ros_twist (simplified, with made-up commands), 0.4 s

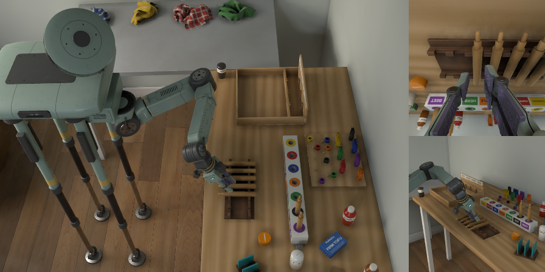R 659 -253 93, 48 -1 -88, 1 100 -1, 25. Base. Camera 718 -1300 1680, -8 63 -77, 100 4 -7

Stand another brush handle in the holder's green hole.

twist: {linear: {x: 0.046, y: 0.002, z: -0.080}, angular: {x: 0.03, y: -0.01, z: 0.00}}
gripper: {position: 0.025}
cmd_vel: {linear: {x: 0.000, y: 0.000}, angular: {z: 0.000}}
